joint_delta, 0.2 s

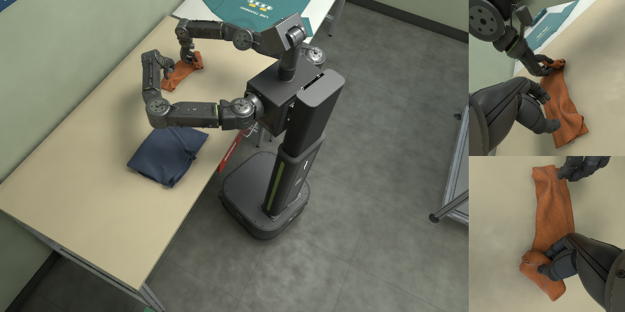R joints 96 -20 -145 20 145 -81 -28, 583 23 854, -32 -56 -77, 39 66 -64, 3, tips 14 31 105, 18 47 106, 5 46 105, -10 42 103, -23 41 92. L joints 88 53 -89 90 108 -57 -33, 564 193 897, 0 0 -100, -43 90 0, 39, tips 13 -13 104, 17 -65 105, 4 -65 105, -11 -66 102, -23 -68 92. Torso joints 621. Base. Camera -481 847 2158, 35 -39 -86, -69 -72 5

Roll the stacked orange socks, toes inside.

R499500501499500501497497t503534482i498480490m500492496r500498499l500500500 L500500500500500500500499t500500500m500500500r500500500l500500500 B500500500
